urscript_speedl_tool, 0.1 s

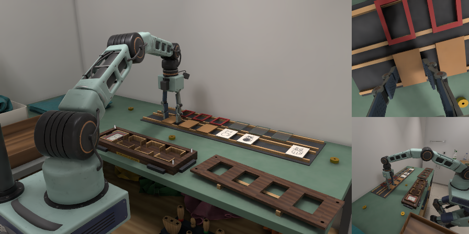R -31 478 1300, 0 100 0, 79 0 -61, 55. Base. Camera 512, -1 35 94, 100 3 0

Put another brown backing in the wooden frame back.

speedl(in_tool([-0.007, 0.002, -0.055, 0.00, 0.00, 0.00]), a=5)
rq_move(167)
set_base([0.000, 0.000, 0.00])
